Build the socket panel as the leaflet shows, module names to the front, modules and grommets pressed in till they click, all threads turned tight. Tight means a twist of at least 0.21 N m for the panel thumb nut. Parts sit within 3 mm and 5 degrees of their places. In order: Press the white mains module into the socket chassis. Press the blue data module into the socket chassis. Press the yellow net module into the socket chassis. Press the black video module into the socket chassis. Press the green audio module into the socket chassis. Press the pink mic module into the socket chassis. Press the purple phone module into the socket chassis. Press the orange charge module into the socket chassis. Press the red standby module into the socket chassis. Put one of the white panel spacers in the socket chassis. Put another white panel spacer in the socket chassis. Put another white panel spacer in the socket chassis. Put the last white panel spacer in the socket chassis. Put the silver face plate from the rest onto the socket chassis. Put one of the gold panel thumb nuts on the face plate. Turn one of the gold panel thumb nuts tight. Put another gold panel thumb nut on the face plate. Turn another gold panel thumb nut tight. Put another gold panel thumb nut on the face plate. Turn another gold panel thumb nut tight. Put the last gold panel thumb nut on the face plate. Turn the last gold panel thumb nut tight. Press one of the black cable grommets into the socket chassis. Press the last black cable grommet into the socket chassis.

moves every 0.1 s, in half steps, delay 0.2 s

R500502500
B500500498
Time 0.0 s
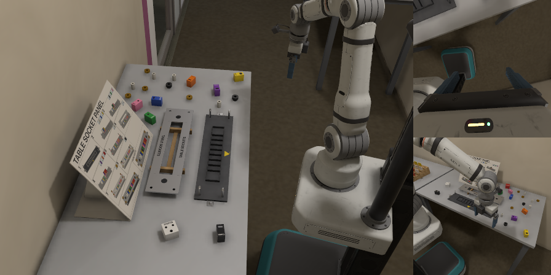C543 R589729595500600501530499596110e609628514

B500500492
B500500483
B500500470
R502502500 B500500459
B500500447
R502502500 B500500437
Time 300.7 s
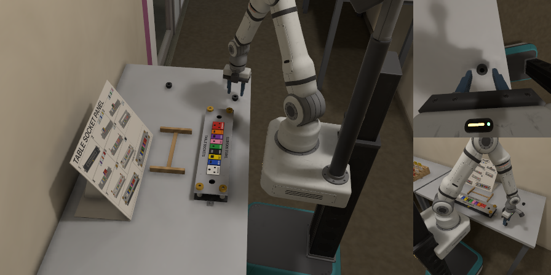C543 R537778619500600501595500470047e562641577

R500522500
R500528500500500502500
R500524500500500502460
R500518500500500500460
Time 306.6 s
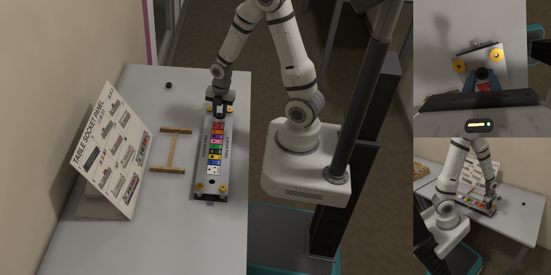C543 R518775576499600500596501471028e553634553

hold
R500492500
R500474500
R493462509
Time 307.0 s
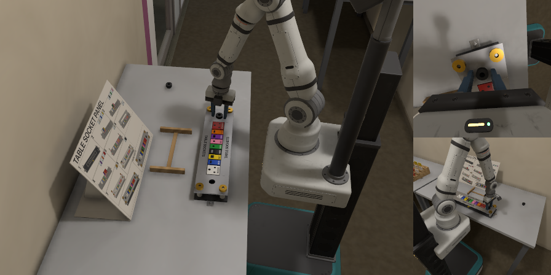C543 R518776576499600500596501471040e554634553

R479460524
R456470551500500500507
R432482578
R415496599
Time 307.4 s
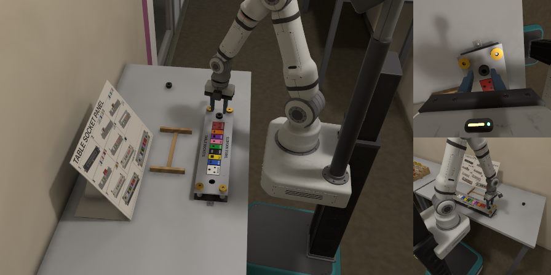C543 R515768579498600500596502471040e557632551

R409504606
R409510606
R409514604
R409518604
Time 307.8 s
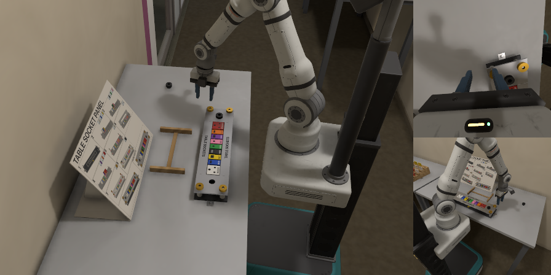C543 R498766599499600500596501471047e546641563

R409522604
R411526602
R411528600
R420530591502502500500
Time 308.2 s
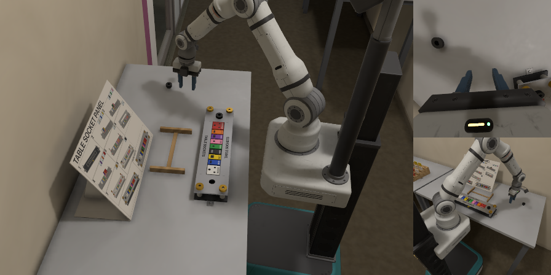C543 R479769620499600500596501471047e534655576

R432532576
R451530554
R472526533
R486518516
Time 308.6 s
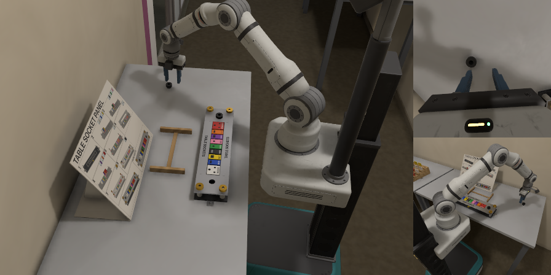C543 R464775638500600500595500470047e525672586

hold
hold
hold
hold
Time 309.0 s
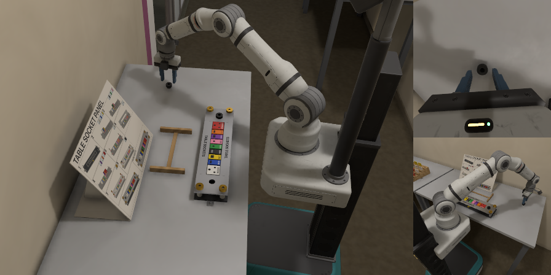C543 R461778641499600500595501470047e524676587

hold
R500512500
R502522498
R502528498
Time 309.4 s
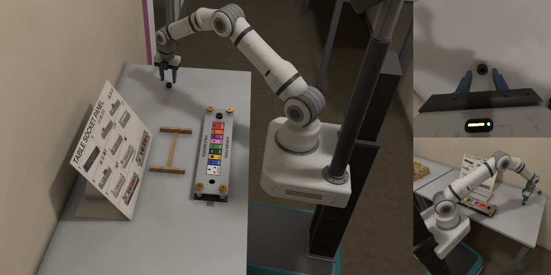C543 R461778641499600501595501470047e523676587

R500526500500500500460
R500520500500500500460
R500512500500500500460
R500506500500500500461
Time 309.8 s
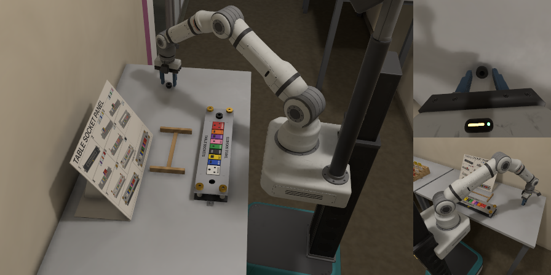C543 R461783641499600501595501470040e522678588

hold
hold
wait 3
R500488498
R503472490
